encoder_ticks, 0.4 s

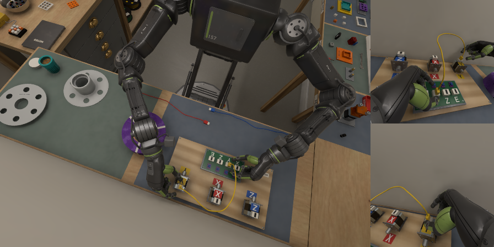R joints 70 19 -63 66 63 -40 58, 686 16 103, 8 72 -69, 100 -5 6, 22, tips 15 21 124, 15 73 125, 6 43 73, -10 41 65, -21 39 59. L joints 47 62 -53 101 83 -35 52, 543 203 54, 5 -77 -64, -99 -11 6, 18, tips 13 -23 124, 15 -70 125, 7 -44 66, -10 -42 58, -22 -41 53. Torso joints 372. Base. Camera 688 5 717, -35 -5 -94, -33 94 7
2844,2263,1330,2795,2770,1591,2708,22,15,21,124,15,73,125,6,43,73,-10,41,65,-21,39,59,2580,2752,1445,3198,2992,1654,2637,18,13,-23,124,15,-70,125,7,-44,66,-10,-42,58,-22,-41,53,372,0,0,2048

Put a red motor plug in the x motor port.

2854,2309,1349,2845,2794,1559,2704,21,16,22,124,15,72,125,6,43,74,-10,41,65,-21,39,59,2594,2778,1468,3193,3054,1625,2596,19,15,-23,124,15,-71,125,7,-44,73,-10,-41,63,-22,-40,58,372,0,0,2048
